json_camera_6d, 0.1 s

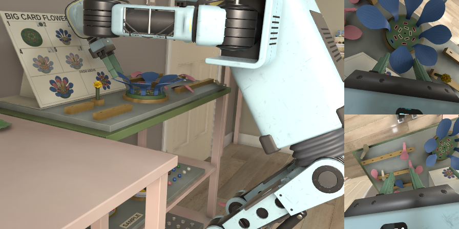R 52 -334 1414, -6 97 25, -50 19 -84, 40. L -187 -142 1264, 46 87 18, -9 25 -96, 62. Base. Camera 1085, 5 -97 -25
{"right": {"position": [0.052, -0.334, 1.414], "rotation": [0.862, 0.175, -0.476, -0.504, 0.192, -0.842], "gripper": 0.040}, "left": {"position": [-0.187, -0.142, 1.264], "rotation": [0.881, -0.432, -0.195, -0.093, 0.246, -0.965], "gripper": 0.062}, "base": [0.000, 0.000, 0.000]}

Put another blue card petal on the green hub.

{"right": {"position": [0.052, -0.334, 1.414], "rotation": [0.862, 0.175, -0.476, -0.504, 0.192, -0.842], "gripper": 0.040}, "left": {"position": [-0.188, -0.136, 1.266], "rotation": [0.878, -0.435, -0.198, -0.093, 0.249, -0.964], "gripper": 0.059}, "base": [0.000, 0.000, 0.000]}
